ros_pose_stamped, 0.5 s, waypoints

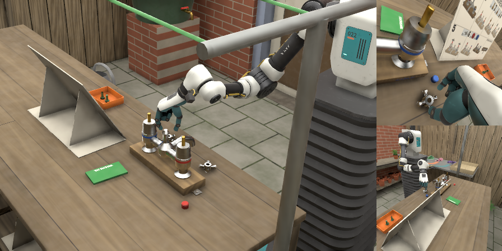R 456 -453 56, -1 0 -100, 63 -78 0, 24, tips 15 20 124, 15 74 126, 6 43 74, -10 40 66, -21 39 60. Base. Camera 1464 645 949, -61 -60 -51, -71 70 2
pose: {position: {x: 0.4555, y: -0.4531, z: 0.0561}, orientation: {x: -0.943, y: -0.332, z: 0.005, w: 0.000}}
gripper: {position: 0.0237}
thumb: {thumb_x: 0.0151, thumb_y: 0.0199, thumb_z: 0.1244}
index: {index_x: 0.0150, index_y: 0.0738, index_z: 0.1257}
middle: {middle_x: 0.0063, middle_y: 0.0434, middle_z: 0.0744}
ring: {ring_x: -0.0101, ring_y: 0.0403, ring_z: 0.0660}
little: {little_x: -0.0214, little_y: 0.0392, little_z: 0.0596}
base: {forward: 0.0000, left: 0.0000, turn_left: 0.000}

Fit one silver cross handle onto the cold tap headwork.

pose: {position: {x: 0.4558, y: -0.4526, z: 0.0303}, orientation: {x: -0.946, y: -0.323, z: -0.001, w: -0.001}}
gripper: {position: 0.0240}
thumb: {thumb_x: 0.0152, thumb_y: 0.0197, thumb_z: 0.1244}
index: {index_x: 0.0148, index_y: 0.0736, index_z: 0.1257}
middle: {middle_x: 0.0064, middle_y: 0.0435, middle_z: 0.0747}
ring: {ring_x: -0.0105, ring_y: 0.0404, ring_z: 0.0662}
little: {little_x: -0.0209, little_y: 0.0393, little_z: 0.0602}
